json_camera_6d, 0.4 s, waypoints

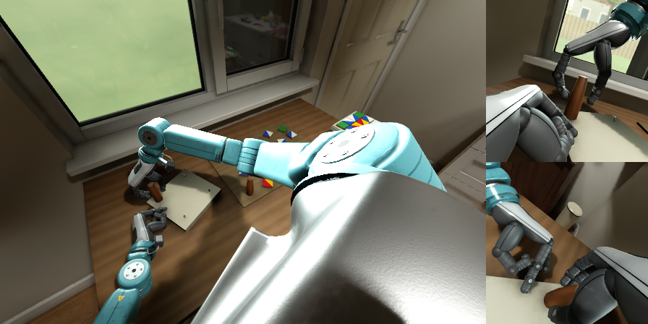R -292 98 634, 14 63 76, -90 40 -16, 34, tips 16 22 124, 21 71 125, 4 72 125. L -262 160 638, 37 -27 89, 86 46 -22, 0, tips 21 -44 80, 17 -48 125, 6 -43 74. Base. Head -57 47. Camera 1383, 0 -69 -73
{"right": {"position": [-0.292, 0.098, 0.634], "rotation": [0.409, 0.661, -0.629, -0.901, 0.401, -0.165], "gripper": 0.034, "thumb": [0.016, 0.022, 0.124], "index": [0.021, 0.071, 0.125], "middle": [0.004, 0.072, 0.125]}, "left": {"position": [-0.262, 0.160, 0.638], "rotation": [0.351, -0.845, -0.402, 0.861, 0.460, -0.215], "gripper": 0.000, "thumb": [0.021, -0.044, 0.080], "index": [0.017, -0.048, 0.125], "middle": [0.006, -0.043, 0.074]}, "base": [0.000, 0.000, 0.000], "head": [-1.003, 0.813]}

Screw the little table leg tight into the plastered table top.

{"right": {"position": [-0.292, 0.095, 0.634], "rotation": [0.967, 0.182, -0.177, -0.248, 0.828, -0.502], "gripper": 0.034, "thumb": [0.015, 0.021, 0.124], "index": [0.021, 0.071, 0.125], "middle": [0.004, 0.072, 0.125]}, "left": {"position": [-0.264, 0.167, 0.643], "rotation": [0.352, -0.853, -0.385, 0.862, 0.456, -0.220], "gripper": 0.000, "thumb": [0.022, -0.045, 0.081], "index": [0.015, -0.056, 0.127], "middle": [0.006, -0.043, 0.074]}, "base": [0.000, 0.000, 0.000], "head": [-1.003, 0.813]}
